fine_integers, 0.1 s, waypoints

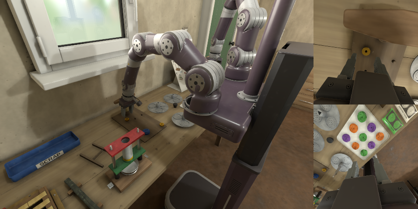R 248 -327 272, 0 0 -100, -60 -80 0, 42. L 545 176 82, 20 0 -98, -4 -100 -1, 50. Base. Camera -144 662 666, 56 -63 -53, -74 -67 1
24830,-32750,27247,-29773,9990,78,4248,54473,17606,8170,-31179,707,-3132,4968,0,0,0

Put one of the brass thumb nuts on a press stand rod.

24768,-32649,27289,-29818,9919,71,4248,54723,17450,7392,-31246,556,-3332,4968,-3,26,0
